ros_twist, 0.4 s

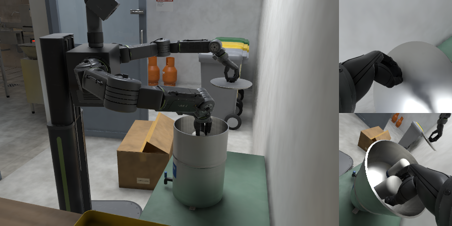R 479 -230 291, 0 -1 -100, 22 98 -1, 55, tips 12 5 104, 18 73 105, 4 73 105, -11 74 102, -23 75 92. L 706 287 387, 0 0 -100, -97 26 0, 18, tips 13 -24 104, 18 -55 105, 3 -53 105, -10 -48 102, -23 -50 92. Base. Camera 346 -1241 772, 2 94 -35, 100 -1 1

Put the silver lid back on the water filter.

right_twist: {linear: {x: -0.001, y: 0.001, z: 0.000}, angular: {x: 0.00, y: 0.00, z: 0.02}}
right_gripper: {position: 0.055}
right_thumb: {thumb_x: 0.000, thumb_y: 0.000, thumb_z: 0.000}
right_index: {index_x: 0.000, index_y: 0.000, index_z: 0.000}
right_middle: {middle_x: 0.000, middle_y: 0.000, middle_z: 0.000}
right_ring: {ring_x: 0.000, ring_y: 0.000, ring_z: 0.000}
right_little: {little_x: 0.000, little_y: 0.000, little_z: 0.000}
left_twist: {linear: {x: 0.000, y: 0.000, z: 0.000}, angular: {x: 0.00, y: 0.00, z: 0.00}}
left_gripper: {position: 0.003}
left_thumb: {thumb_x: 0.000, thumb_y: 0.000, thumb_z: 0.000}
left_index: {index_x: 0.000, index_y: 0.000, index_z: 0.000}
left_middle: {middle_x: 0.000, middle_y: 0.000, middle_z: 0.000}
left_ring: {ring_x: 0.000, ring_y: 0.000, ring_z: 0.000}
left_little: {little_x: 0.000, little_y: 0.000, little_z: 0.000}
cmd_vel: {linear: {x: 0.000, y: 0.000}, angular: {z: 0.000}}
